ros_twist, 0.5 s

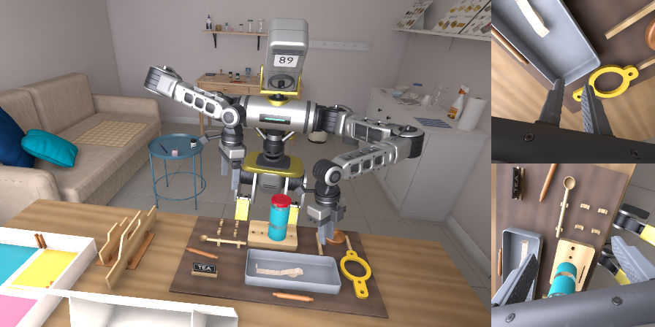R 374 -110 252, 10 -2 -100, -84 -54 -7, 91. L 470 208 159, 8 16 -98, -73 68 4, 22. Base. Camera 1109 69 720, -87 -15 -48, -19 98 4

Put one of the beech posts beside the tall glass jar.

right_twist: {linear: {x: 0.014, y: -0.145, z: -0.025}, angular: {x: 0.07, y: 0.00, z: -0.08}}
right_gripper: {position: 0.091}
left_twist: {linear: {x: 0.160, y: -0.130, z: -0.099}, angular: {x: 0.11, y: -0.09, z: 1.12}}
left_gripper: {position: 0.022}
cmd_vel: {linear: {x: 0.000, y: 0.000}, angular: {z: 0.000}}
